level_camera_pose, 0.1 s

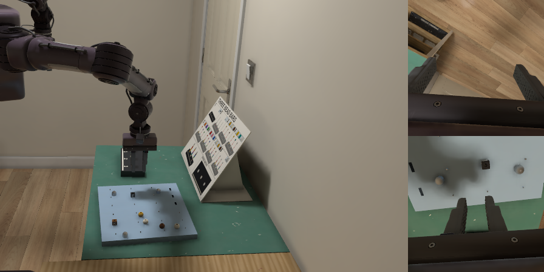R -168 657 1355, 0 100 0, -98 0 -22, 25. L -643 444 1842, 0 100 0, -61 0 79, 110. Base. Camera 764, 3 36 93, 100 -8 0
R458664589500600500402500478025 L339611710500600500439500579110 B500500500

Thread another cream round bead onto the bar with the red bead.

R461667575500600500402500478025
